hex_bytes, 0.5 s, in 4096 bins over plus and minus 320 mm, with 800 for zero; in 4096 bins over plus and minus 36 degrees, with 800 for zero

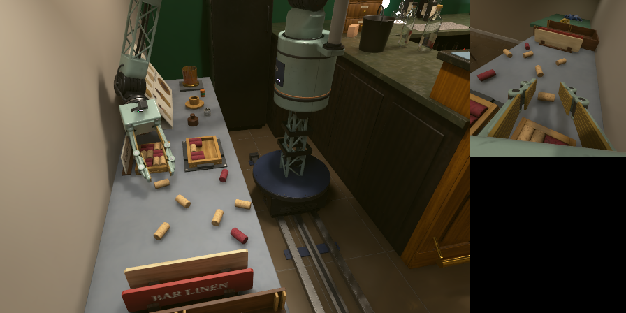R -245 567 723, 38 53 -76, -90 0 -44, 60. Base. Camera 625, -1 58 81, 100 1 0

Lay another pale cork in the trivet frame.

7C07FF82A800800800A85800800800
